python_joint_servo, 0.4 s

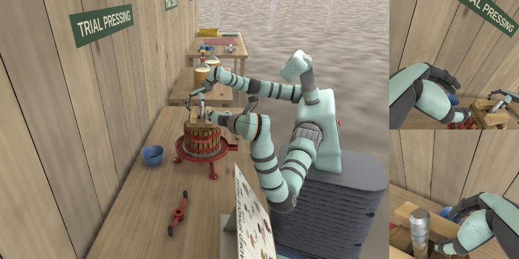R joints 114 18 -46 60 93 -83 81, 632 177 299, -16 50 -85, 95 30 0, 43, tips 13 10 105, 20 66 105, 6 66 105. L joints 22 75 69 100 143 -108 101, 416 453 431, 33 -89 -31, -94 -35 0, 34, tips 13 -15 105, 20 -62 105, 6 -63 105. Torso joints 98. Base. Camera 160 1216 816, 36 -80 -48, -91 -41 -2
right.servo_j([1.998, 0.321, -0.801, 1.054, 1.628, -1.444, 1.417])
right.gripper.move(0.043)
right.move_thumb(0.013, 0.010, 0.105)
right.move_index(0.020, 0.066, 0.105)
right.move_middle(0.006, 0.066, 0.105)
left.servo_j([0.390, 1.308, 1.209, 1.743, 2.502, -1.894, 1.760])
left.gripper.move(0.034)
left.move_thumb(0.013, -0.015, 0.105)
left.move_index(0.020, -0.062, 0.105)
left.move_middle(0.006, -0.063, 0.105)
torso.move(0.098)
base.move(0.000, 0.000, 0.000)

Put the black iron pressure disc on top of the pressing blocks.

right.servo_j([2.027, 0.375, -0.761, 1.014, 1.700, -1.514, 1.354])
right.gripper.move(0.080)
right.move_thumb(0.012, -0.007, 0.105)
right.move_index(0.020, 0.085, 0.106)
right.move_middle(0.006, 0.085, 0.105)
left.servo_j([0.391, 1.309, 1.207, 1.743, 2.501, -1.893, 1.760])
left.move_index(0.020, -0.063, 0.106)
left.move_middle(0.006, -0.062, 0.105)
